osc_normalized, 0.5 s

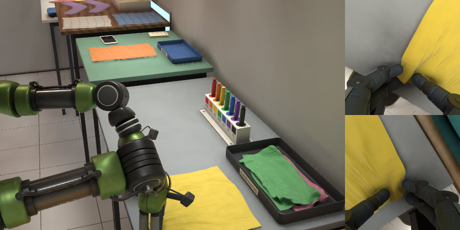R 413 -136 17, 0 0 -100, -50 -87 0, 19, tips 0 -26 145, 12 8 147, -12 11 147. L 409 49 17, 0 0 -100, 50 -87 0, 13, tips 0 21 146, 12 -8 147, -12 -9 147. Base. Camera 271 -760 634, 25 85 -46, 96 -28 0

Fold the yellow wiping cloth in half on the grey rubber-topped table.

[-0.001, 0.003, 0.002, 0.000, 0.000, 0.000, 0.82, 0.000, 0.000, 0.000, 0.000, -0.035, -0.006, 0.000, -0.027, -0.001, -0.001, -0.002, 0.010, 0.000, 0.000, 0.000, 0.99, 0.000, -0.031, -0.009, 0.000, 0.031, -0.013, 0.000, 0.030, -0.011, 0.000, 0.000, 0.000]
